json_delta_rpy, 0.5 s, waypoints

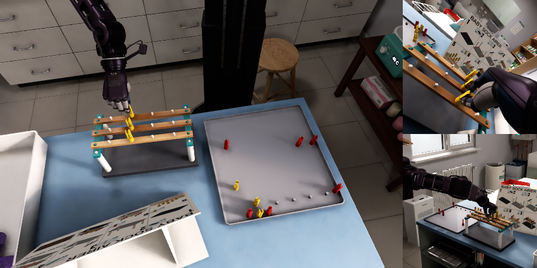R 480 -286 183, 8 2 -100, 98 17 8, 0, tips 13 30 104, 13 47 106, 6 37 55, -9 35 49, -18 34 44. Base. Camera 940 -15 809, -53 -8 -84, -10 99 -3

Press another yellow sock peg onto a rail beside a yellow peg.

{"arm": {"position": {"x": -0.1, "y": -0.2, "z": -12.5}, "thumb": {"thumb_x": 0.7, "thumb_y": 7.3, "thumb_z": -2.3}, "index": {"index_x": 0.9, "index_y": -7.2, "index_z": -2.5}, "middle": {"middle_x": 0.0, "middle_y": 0.0, "middle_z": -0.1}, "ring": {"ring_x": -0.1, "ring_y": 0.1, "ring_z": -0.1}, "little": {"little_x": 0.3, "little_y": 0.0, "little_z": -0.1}}, "base": {"forward": -0.1, "left": 0.0, "turn_left": 0.0}}
